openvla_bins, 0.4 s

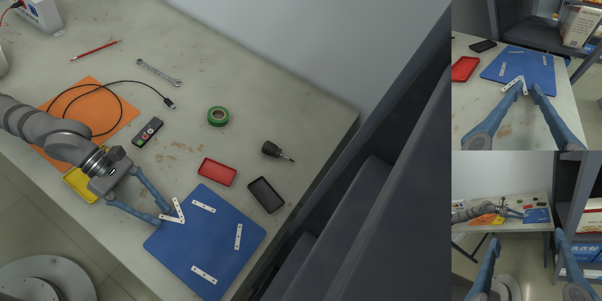R -272 346 334, 39 -46 80, 89 42 -19, 124. L -147 143 711, 73 65 18, -49 70 -52, 18. Camera 701, 9 -55 -83

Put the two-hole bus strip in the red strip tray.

128 128 128 128 128 128 255 128 128 128 129 128 128 14
